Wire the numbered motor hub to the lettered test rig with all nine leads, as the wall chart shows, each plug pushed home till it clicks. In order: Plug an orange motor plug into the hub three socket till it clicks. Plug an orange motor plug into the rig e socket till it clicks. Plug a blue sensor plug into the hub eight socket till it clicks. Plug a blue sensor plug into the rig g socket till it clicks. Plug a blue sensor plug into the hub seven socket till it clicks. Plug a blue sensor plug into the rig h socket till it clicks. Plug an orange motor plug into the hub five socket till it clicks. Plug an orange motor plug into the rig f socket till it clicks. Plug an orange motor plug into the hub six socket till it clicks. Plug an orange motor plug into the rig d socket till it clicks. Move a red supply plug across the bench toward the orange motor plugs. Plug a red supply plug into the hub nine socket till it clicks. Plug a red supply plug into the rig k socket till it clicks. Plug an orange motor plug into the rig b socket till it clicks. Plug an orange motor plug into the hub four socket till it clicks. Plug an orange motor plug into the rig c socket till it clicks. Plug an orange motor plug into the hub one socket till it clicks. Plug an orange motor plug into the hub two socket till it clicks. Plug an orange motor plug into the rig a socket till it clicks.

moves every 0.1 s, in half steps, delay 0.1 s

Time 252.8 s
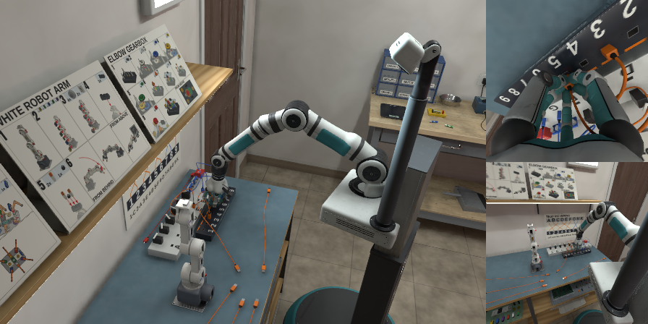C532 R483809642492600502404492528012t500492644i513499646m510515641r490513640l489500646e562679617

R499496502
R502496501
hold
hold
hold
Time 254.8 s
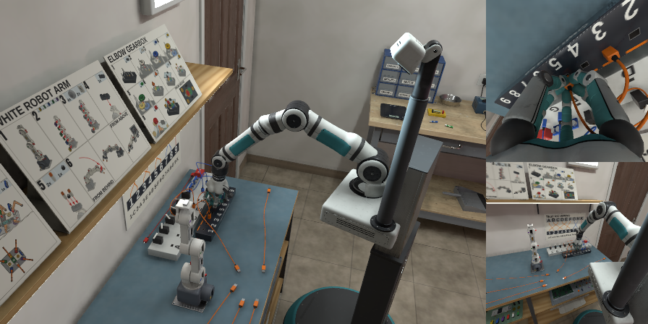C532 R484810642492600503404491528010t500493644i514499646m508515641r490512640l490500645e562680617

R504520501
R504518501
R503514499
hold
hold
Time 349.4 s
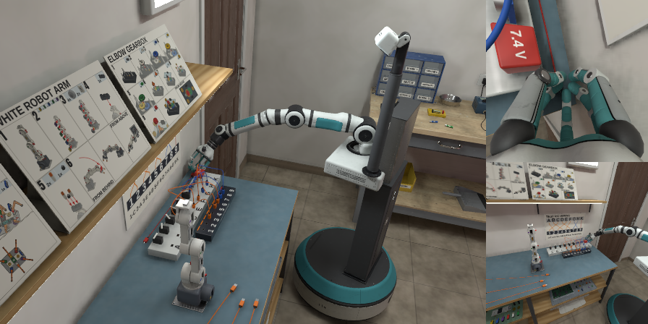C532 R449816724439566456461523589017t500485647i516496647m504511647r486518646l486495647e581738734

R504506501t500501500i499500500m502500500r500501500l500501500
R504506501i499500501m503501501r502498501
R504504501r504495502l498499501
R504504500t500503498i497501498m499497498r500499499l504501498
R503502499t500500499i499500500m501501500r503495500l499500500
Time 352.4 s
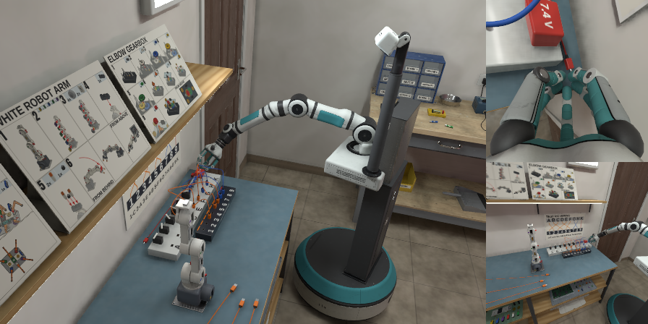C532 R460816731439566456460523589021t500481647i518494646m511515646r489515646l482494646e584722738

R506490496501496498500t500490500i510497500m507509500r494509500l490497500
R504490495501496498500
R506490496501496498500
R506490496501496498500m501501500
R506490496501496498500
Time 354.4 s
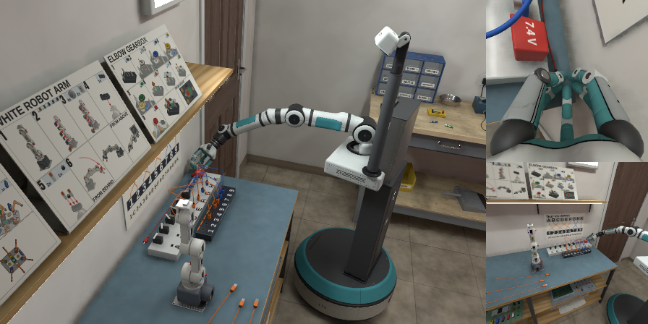C532 R451815727438556445450526583008t500488646i511496645m507510645r493510645l488496645e581741739

R489502489495498509500t500498501
R491502486495498509500
R491504484493498508500
R495506481493500508500
R496506481495500507500
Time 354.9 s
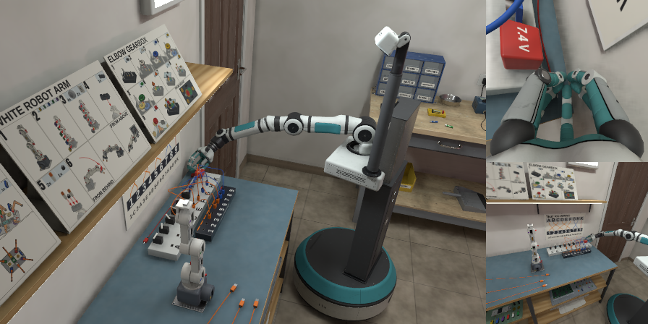C532 R447816723435548441447527580012t500486647i513496647m508511647r492511647l487496647e581752738

R500498489
hold
R505496498l499498500
hold
Rl499497500
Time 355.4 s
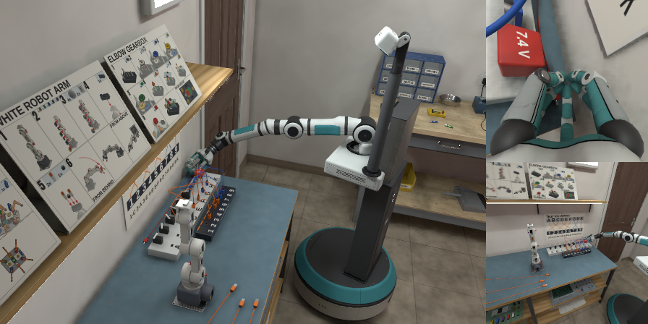C532 R446817721434546440446527580012t500486647i513496647m508511647r492511647l487498647e582753737

R504496500
R506492507503504497500l499496500
R511486515507506494500
R514478520510510491500
R515480521516516487500t500498500i502499500m501502500r499502500l498499501
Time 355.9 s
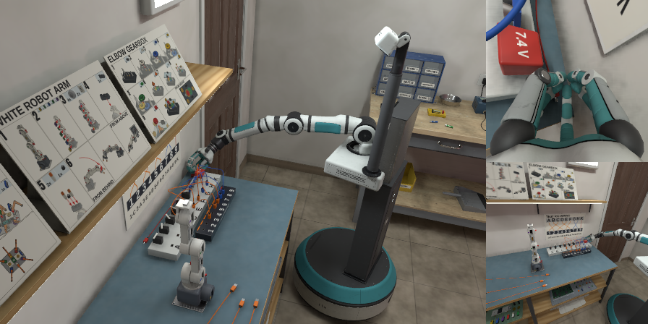C532 R447815724434551445451526583012t500486647i513496647m508511647r492511647l486494646e581743737

R515478517519518484500t500495500i505498500m503504500r497505500l495500501
R515476512522520481500t500492500i508497500m505507500r495507500l492499500
R513478510523522479500t500490500i510497500m506509500r493509500l490498500
R511478504522520481500t500489500i511496500m507510500r493510500l489497500
R510482502522520481500t500491500i509497500m506508500r494508500l491497500
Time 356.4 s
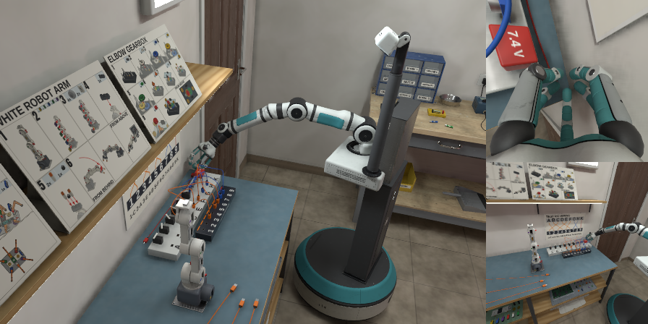C532 R450810728436570469470515594033t500475646i523493647m514520646r486520647l477492646e582723732

R509482499521522478500
R507482498519522478500
R507484498519520478500
R505488498519520479500i501500500
R505490498515518482500
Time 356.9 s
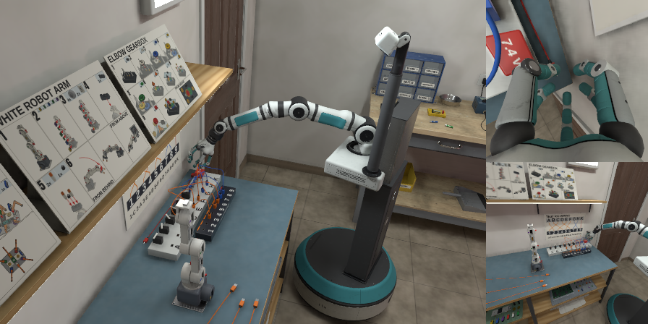C532 R452807728448585494491501600045t500469646i529491647m518525647r482525647l471491646e582722724

R506494496512514485500
R504492500508510490500
hold
hold
R504498500
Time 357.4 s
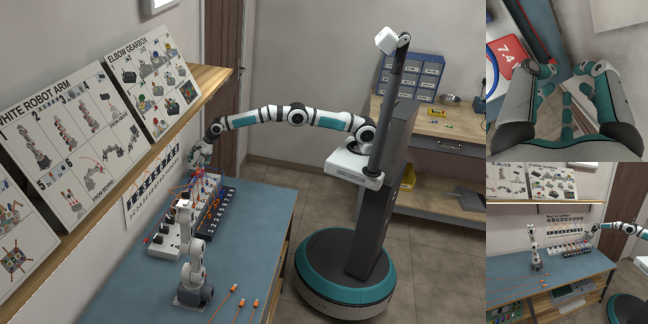C532 R452807728455589503498495600045t500469646i529491647m518525647r482525647l471491646e580727722

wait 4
R504498500
hold
R504496500
hold
hold
hold
R505498498 B501499500
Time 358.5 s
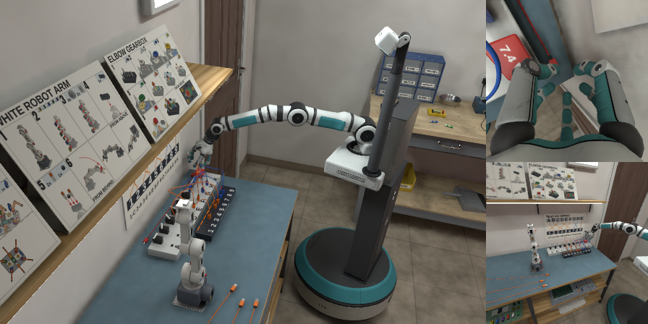C532 R452807727455589503498495600045t500469646i529491647m518525647r482525647l471491646e581727721

R507498494 B503498500
R508496490 B505497500
R509496488 B506496500
R510496485 B507495500
R512496481 B509495500
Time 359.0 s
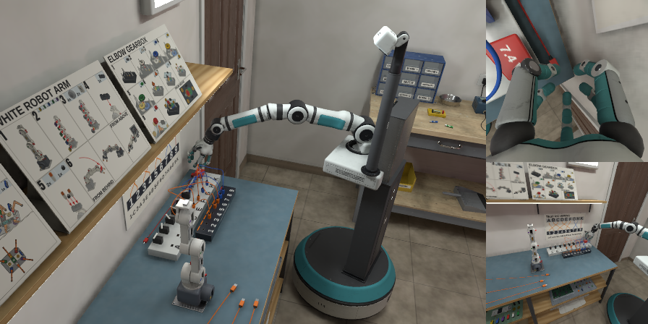C532 R453807727455589503498495600045t500469646i529491647m518525647r482525647l471491646e580723723

R512496479 B510494500
R513498477 B511493500
R516498476 B511492500
R515496473 B512492500
R515496472 B513492500
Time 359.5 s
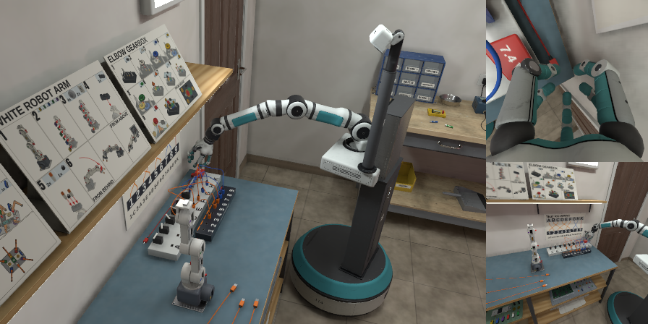C532 R453807727454589503498495600045t500469646i529491647m518525647r482525647l471491646e578718726

R515496472 B514491500
R515496472 B514491500
R517498472 B513491500
R516498470 B513492500
R516496470 B513492500
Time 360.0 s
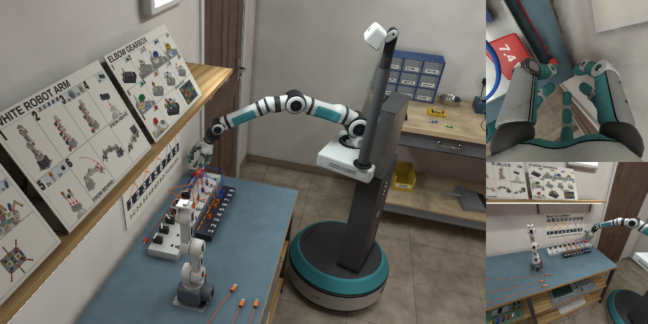C532 R453807727454589503498495600045t500469646i529491647m518525647r482525647l471491646e577713731

R515498473 B513492500
R513496477 B512492500
R513496477 B511493500
R513496477 B510493500
R512498481 B509494500
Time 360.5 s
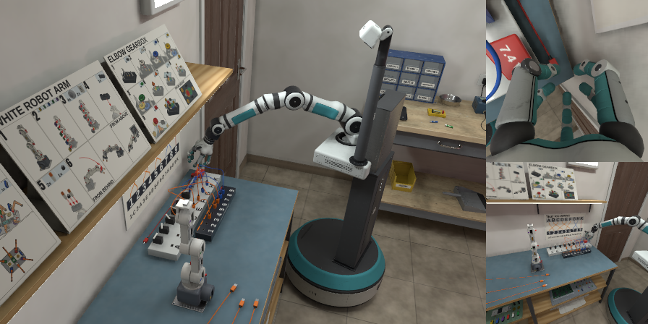C532 R453807727455589503498495600045t500469646i529491647m518525647r482525647l471491646e575710734

R510496485 B508495500
R510496487 B507496500
R509498488 B505497501
R505498493 B504497500
R504496495
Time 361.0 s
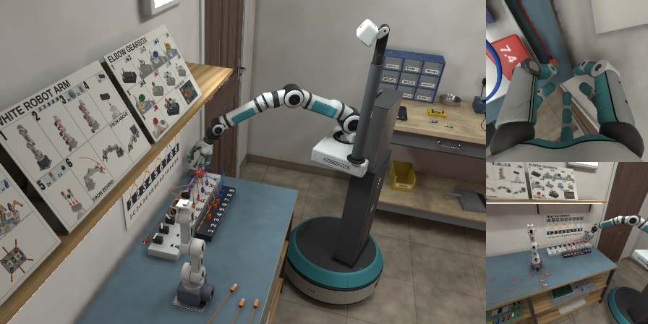C532 R452807727454589503498495600045t500469646i529491647m518525647r482525647l471491646e574709736

hold
hold
hold
hold
R492500499500500494500
